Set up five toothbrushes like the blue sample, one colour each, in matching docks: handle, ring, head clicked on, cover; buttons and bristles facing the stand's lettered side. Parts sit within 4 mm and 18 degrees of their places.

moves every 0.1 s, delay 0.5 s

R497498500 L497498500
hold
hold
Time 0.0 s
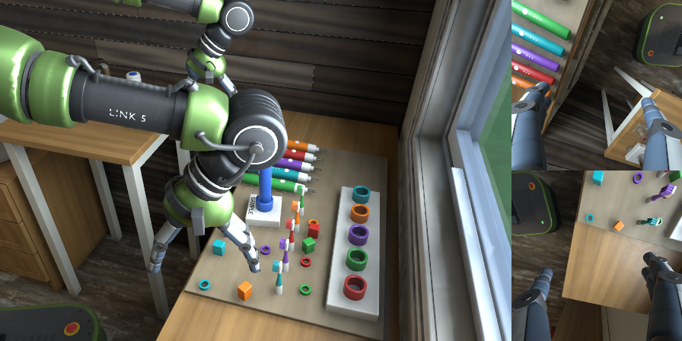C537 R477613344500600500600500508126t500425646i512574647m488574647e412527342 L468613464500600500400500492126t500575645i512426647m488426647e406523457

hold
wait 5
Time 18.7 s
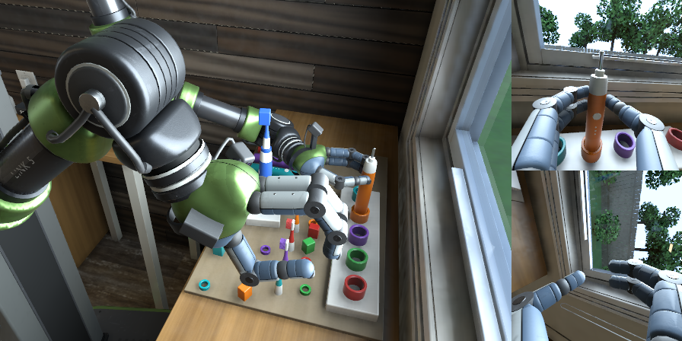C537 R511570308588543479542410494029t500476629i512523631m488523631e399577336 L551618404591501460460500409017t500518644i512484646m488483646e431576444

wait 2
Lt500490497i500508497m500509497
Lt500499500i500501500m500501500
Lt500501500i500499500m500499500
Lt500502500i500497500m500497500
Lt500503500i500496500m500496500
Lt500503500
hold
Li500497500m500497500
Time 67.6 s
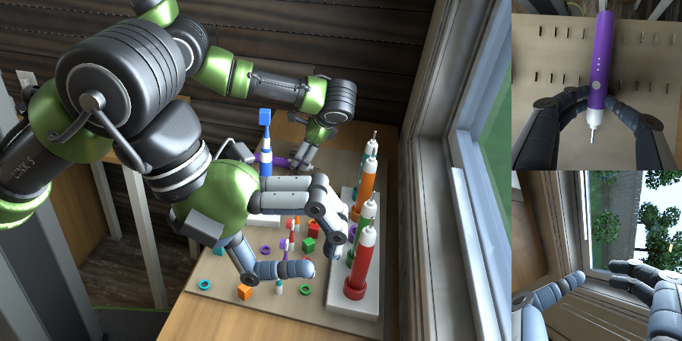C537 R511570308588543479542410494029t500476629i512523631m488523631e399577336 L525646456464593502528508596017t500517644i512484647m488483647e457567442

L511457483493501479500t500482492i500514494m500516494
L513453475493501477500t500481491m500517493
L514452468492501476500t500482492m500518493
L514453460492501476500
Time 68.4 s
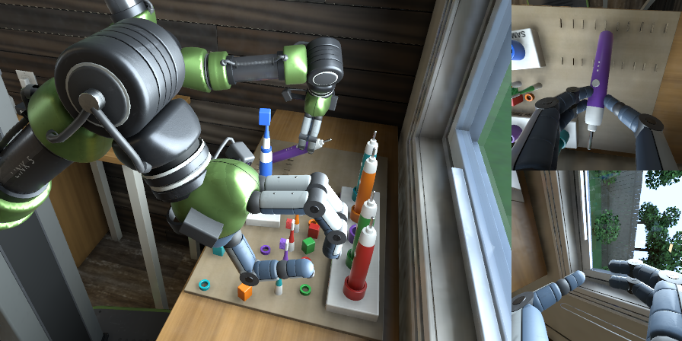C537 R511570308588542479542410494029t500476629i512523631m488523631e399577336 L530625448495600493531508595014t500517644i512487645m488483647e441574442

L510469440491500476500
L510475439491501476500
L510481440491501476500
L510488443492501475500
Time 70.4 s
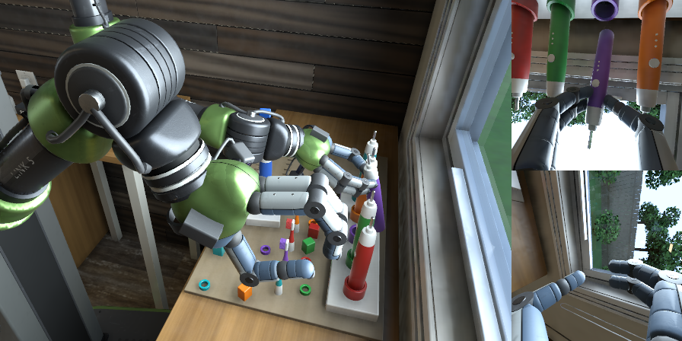C537 R511570308588543479542410494029t500476629i512523631m488523631e399577336 L547609388586534462541500591014t500517644i512487645m488483647e420577440

L499497501501500511500
L499497501501500512500
L499497501502500513500
L499497501502501513500
L499497501502501513500
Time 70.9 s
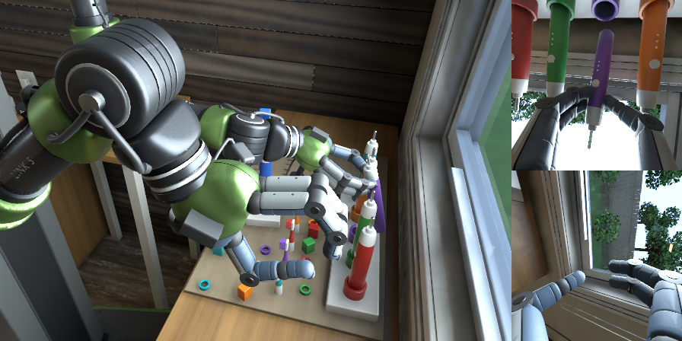C537 R511570308588543479542410494029t500476629i512523631m488523631e399577336 L547609388585536462541500591014t500517644i512487645m488483647e420577440

L499499501502501512500
L499502500501500509500
L499506500
L499511500
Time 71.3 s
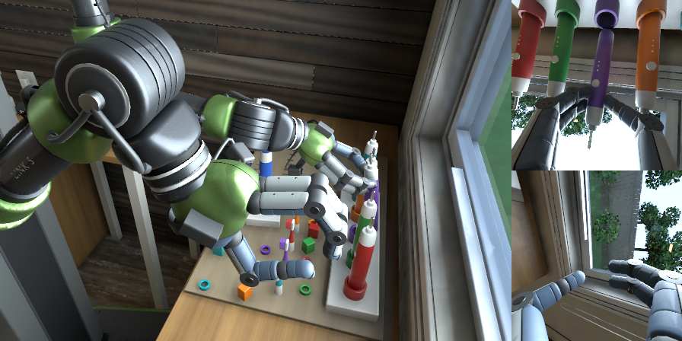C537 R511570308588543479542410494029t500476629i512523631m488523631e399577336 L546609389580547463540504591014t500517644i512487645m488483647e422577439

L499514501
L499515501
L499513501
L499510501
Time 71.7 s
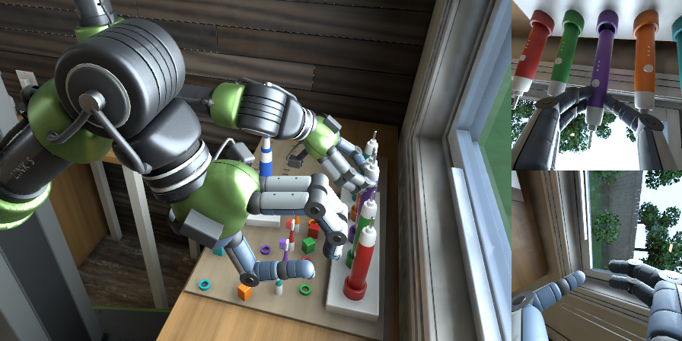C537 R511570308588543479542410494029t500476629i512523631m488523631e399577336 L546609389573558463540508591014t500517644i512487645m488483647e425577438

L499506501
hold
hold
hold
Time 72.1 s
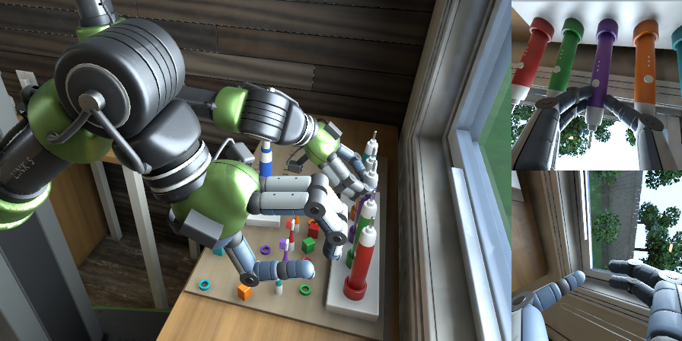C537 R511570308588543479542410494029t500476629i512523631m488523631e399577336 L546614389572558463540508591014t500517644i512487645m488483647e425577438

L499500500t500487496i500510496m500514495
Lt500496499i500504499m500505499
Lt500501500i500499500m500499500
Lt500502500i500498500m500498500
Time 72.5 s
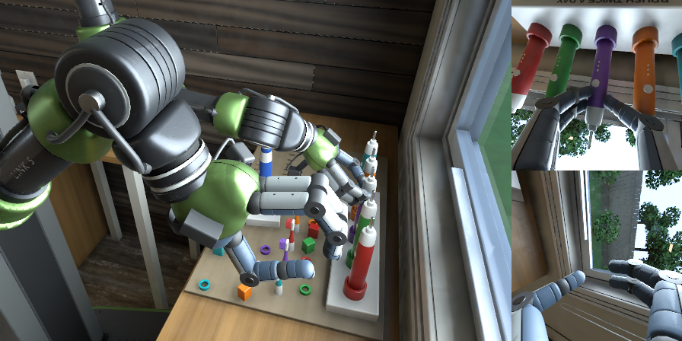C537 R511570308588543479542410494029t500476629i512523631m488523631e399577336 L546616389572558463540508591014t500517644i512487645m488483647e425577438

Lt500503500i500496500m500497500
Lt500504500i500495500m500496500
L499499501t500507500i500491500m500493499
Lt500505501i500492501m500495499
hold
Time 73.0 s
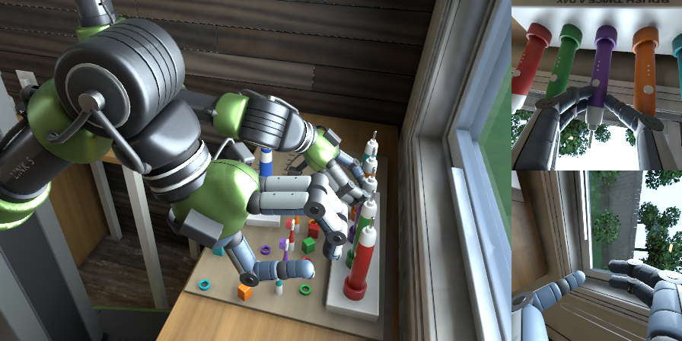C537 R511570308588542479542410494029t500476629i512523631m488523631e399577336 L546616389572558463540508591018t500519644i512486646m488481648e425577438

Li500497501
L498498501
L493491504i500499500
L487484506
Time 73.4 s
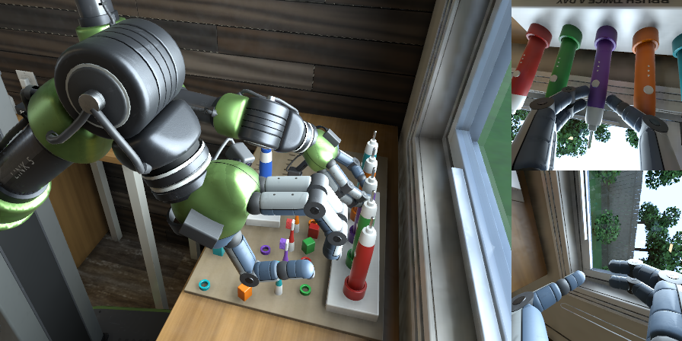C537 R511570308588543479542410494029t500476629i512523631m488523631e399577336 L546616389572558463540508591030t500525645i512478646m488476647e425577438

L485481507501501501500t500501500
L486481506503502503500
L490481505506504506500
L493479504509507510500
L498476502512510513500
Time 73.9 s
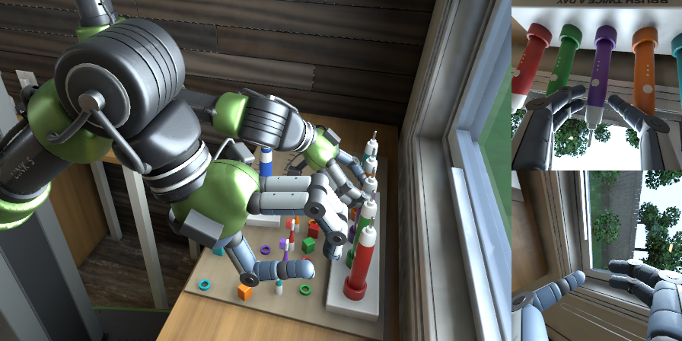C537 R511570308588543479542410494029t500476629i512523631m488523631e399577336 L546615389572558463540508591033t500526645i512476647m488475647e423577439

L502476500514511516500
L507478498515512517500
L510481497515512517500
L511484497516512517500
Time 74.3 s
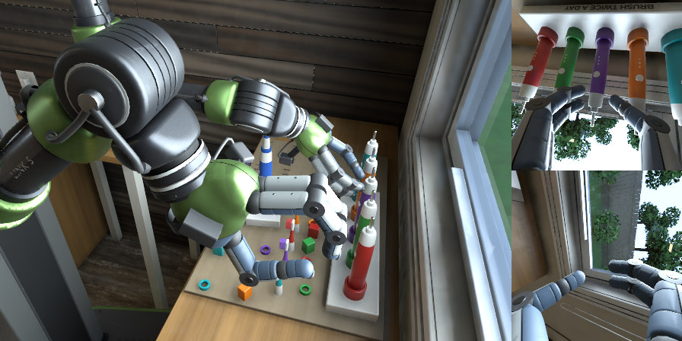C537 R511570308588542479542410494029t500476629i512523631m488523631e399577336 L541609391569563464542506591034t500526645i512475647m488475647e422577440

L511487497516512517500
L511489496516512517500
L510490496516512517500
L510492495516513517500
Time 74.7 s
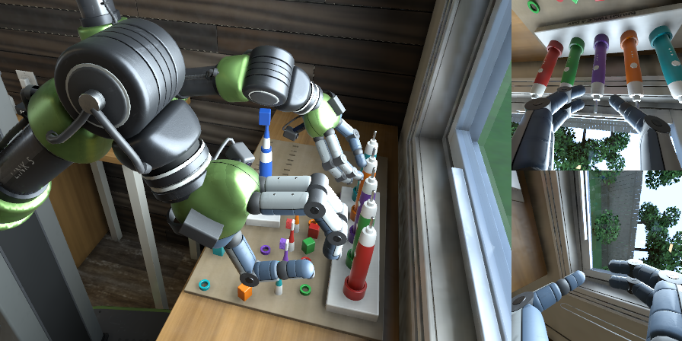C537 R511570308588543479542410494029t500476629i512523631m488523631e399577336 L542603391553578467552501585034t500526645i512475647m488475647e431576435

L509493495515512517500
L508495494515512517500
L506497495514511516500
L503500496512510513500
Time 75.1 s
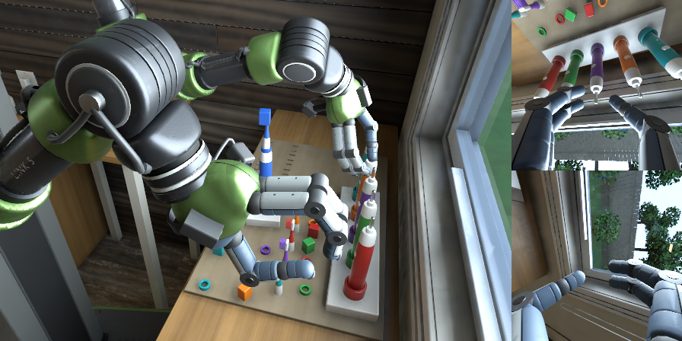C537 R511570308588543479542410494029t500476629i512523631m488523631e399577336 L546599390533591476563497577034t500526645i512475647m488475647e444571428

L501501498509508510500
L500501500506505506500
L499500501503502503500
hold
